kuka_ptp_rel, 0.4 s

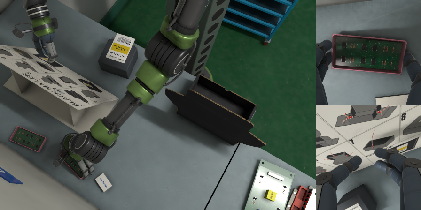R joints -8 -4 110 46 -81 92, 505 -70 984, 35 15 -93, 4 -99 -15, 22, tips 0 -20 145, 12 19 147, -12 19 146. L joints 9 20 54 44 -63 66, 644 240 818, 33 8 -94, 15 -99 -3, 116, tips 0 67 146, 12 -66 147, -12 -66 147. Torso joints 759. Base. Camera 500 511 1812, -21 -24 -95, -79 62 1

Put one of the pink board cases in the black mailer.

R: PTP_REL {A1 0.01, A2 -0.05, A3 0.06, A4 0.01, A5 0.00, A6 -0.01}
R: GRIP(21.9)
L: PTP_REL {A1 -0.01, A2 -1.67, A3 5.76, A4 -1.61, A5 -2.33, A6 3.34}
L: GRIP(101.2)
